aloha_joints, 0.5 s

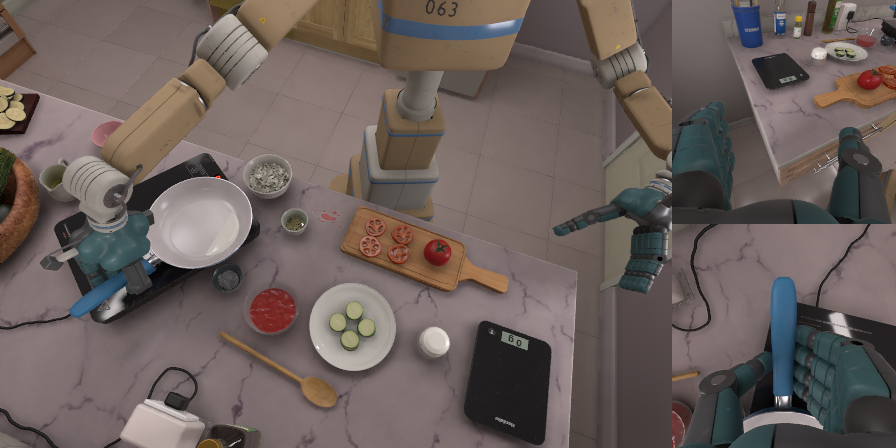R joints 49 52 22 -146 68 -80, 597 -741 116, 22 -22 -95, -70 -71 0, 23, tips 0 -26 179, 43 23 183, 14 23 183, -14 23 183, -43 23 183. L joints 8 41 85 91 -58 28, 580 325 108, 56 -64 -52, -74 -67 3, 156, tips 0 97 180, 43 -93 183, 14 -93 183, -14 -93 183, -43 -93 183. Torso joints 671. Camera 897 -348 879, -47 7 -88, 6 100 5
[0.133, 0.710, 1.479, 1.587, -1.018, 0.489, 1.00, 0.000, 0.097, 0.180, 0.043, -0.093, 0.183, 0.014, -0.093, 0.183, -0.014, -0.093, 0.183, -0.043, -0.093, 0.183, 0.851, 0.902, 0.377, -2.551, 1.194, -1.391, 0.15, 0.000, -0.026, 0.179, 0.043, 0.023, 0.183, 0.014, 0.023, 0.183, -0.014, 0.023, 0.183, -0.043, 0.023, 0.183, 0.671]

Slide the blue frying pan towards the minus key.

[0.133, 0.710, 1.479, 1.587, -1.018, 0.490, 1.00, 0.000, 0.097, 0.180, 0.043, -0.093, 0.183, 0.014, -0.093, 0.183, -0.014, -0.093, 0.183, -0.043, -0.093, 0.183, 0.791, 0.869, 0.547, -2.465, 1.256, -1.610, 0.05, 0.000, -0.007, 0.172, 0.043, 0.015, 0.180, 0.014, 0.014, 0.181, -0.014, 0.013, 0.179, -0.043, 0.015, 0.180, 0.672]
